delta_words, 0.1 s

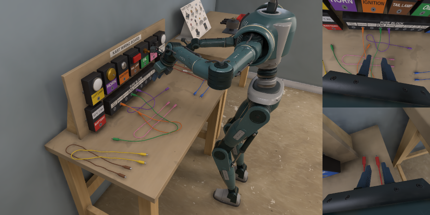R 120 823 1750, -57 74 36, 55 2 83, 28. L -26 620 1109, -39 86 33, 66 1 75, 28. Base. Camera 882, 0 59 81, 100 1 0

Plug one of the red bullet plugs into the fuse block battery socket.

R left 3 down 10 away 3 tipaway 0 L right 7 up 12 near 14 tipnear 1 cw 1 tipright 1 B500500500
